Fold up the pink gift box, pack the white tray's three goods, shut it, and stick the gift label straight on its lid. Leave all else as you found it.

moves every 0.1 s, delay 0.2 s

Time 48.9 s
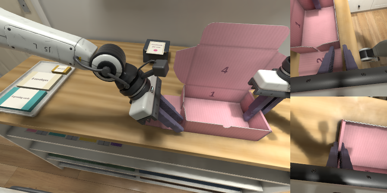C547 R586592311500600501401500515006e628543251 L528587302566575490485500401026e412511306 E510548

L523500489e527488503
L517500489e522488500
L509500493e512492499
Le503498500
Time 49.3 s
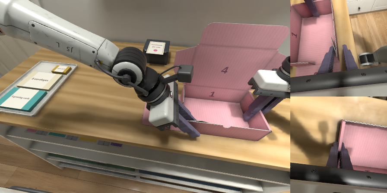C547 R586592311500600501401500515006e628543251 L539587298566575490485500401026e425506308 E510548

hold
L500500498
hold
L500501499
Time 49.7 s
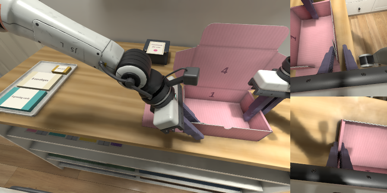C547 R586592311500600501401500514006e628543251 L540587297566574491485500401026e428504307 E510548

L501501505
L501501511
L501500517
L498500518
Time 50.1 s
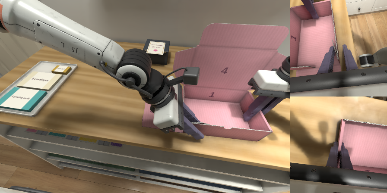C547 R586592311500600501401500514006e628543251 L540587297566574490485500401026e428504308 E510548

L487500514
L474500509500500500497
L465500506
L462500506500500500496e462508488
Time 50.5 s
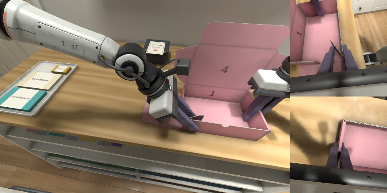C547 R586592311500600501401500516007e628543251 L537587304566574490485500401026e423510309 E510548

L460498513500500501500e460509485
L458496520501502503500e463511484
L460497525508510506500e474506487
L464497526515518510500e489500493
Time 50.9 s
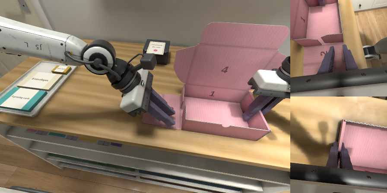C547 R586592311500600501401500516006e628543251 L519586308566575490485500401026e406514304 E510548

L471497522519525512503e501494499
L478497517520530513500
L482497515520533514500
L483497515519533514500
